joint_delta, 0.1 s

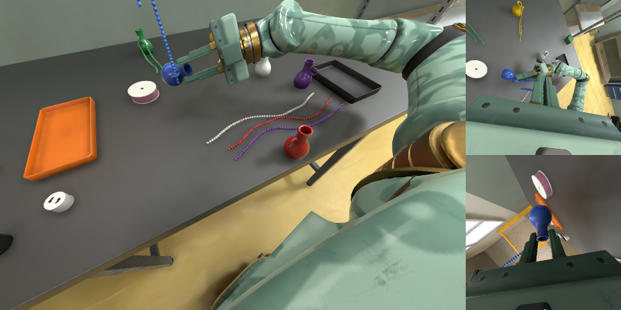R joints 112 77 -83 122 146 -30 -110, 588 -178 96, 42 87 -25, -43 -5 -90, 24. L joints 144 -2 -65 50 -93 98 -9, 591 -140 317, 4 -73 -68, -73 -49 48, 3. Torso joints 60. Camera 269 -45 270, 43 -35 -83, -63 -78 0

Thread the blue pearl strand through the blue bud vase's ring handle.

R497500501500502502496490 L445534503598484455553497
